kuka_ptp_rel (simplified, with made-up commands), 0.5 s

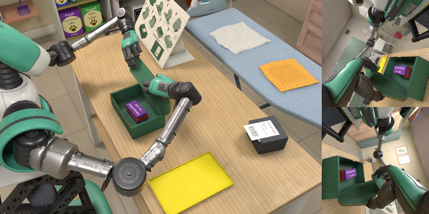R joints 80 47 -62 84 136 -78 -111, 519 -90 199, 28 60 -75, -69 67 28, 74, tips 14 2 124, 24 91 125, 7 91 125, -10 40 66, -22 40 60. L joints 62 33 -26 78 113 -98 -91, 523 122 194, 16 -56 -82, 55 74 -40, 71, tips 14 -4 124, 24 -90 125, 7 -91 125, -10 -41 64, -22 -39 58. Torso joints 234. Base. Camera 131 -896 1026, 31 63 -71, 88 -47 -3

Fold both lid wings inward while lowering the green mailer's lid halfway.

R: PTP_REL {A1 1.87, A2 -0.79, A3 -3.05, A4 -2.48, A5 1.78, A6 -0.32, A7 9.60}
R: GRIP(73.6)
R: SET_thumb({thumb_x 1.2, thumb_y 0.8, thumb_z -0.1})
L: PTP_REL {A1 -0.08, A2 -0.02, A3 0.00, A4 0.02, A5 -0.04, A6 0.02, A7 -0.03}
L: GRIP(69.6)
L: SET_ring({ring_x 0.0, ring_y 0.0, ring_z 1.0})
